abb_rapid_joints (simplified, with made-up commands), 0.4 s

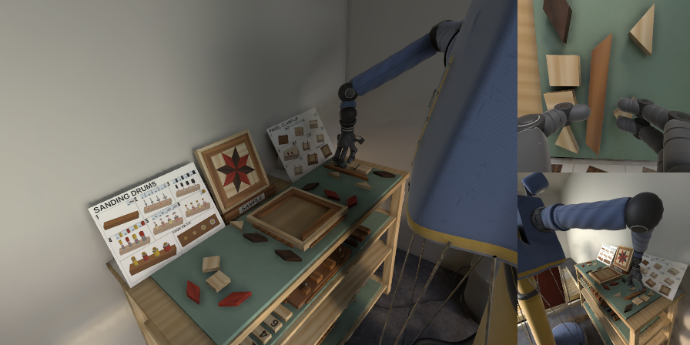R joints 90 83 -119 111 -62 -10 41, 511 -614 68, 0 1 -100, 25 97 1, 39, tips 0 -31 159, 15 30 160, -15 30 160. Torso joints 892. Camera 133 752 773, 49 -74 -46, -86 -51 -10
MoveAbsJ [89.7,82.6,-118.8,111.1,-62.3,-10.3,40.6], v10, fine, tool0;
g_MoveTo 38.8;
Set_thumb [0.0,-31.5,158.7];
Set_index [15.2,29.7,160.2];
Set_middle [-15.2,29.9,159.9];
Set_torso [891.7];

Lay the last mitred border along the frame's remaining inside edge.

MoveAbsJ [88.8,83.1,-118.4,110.5,-62.2,-10.7,41.5], v40, fine, tool0;
g_MoveTo 39.1;
Set_thumb [0.0,-31.1,159.0];
Set_index [15.2,30.0,159.6];
Set_middle [-15.2,29.8,159.7];
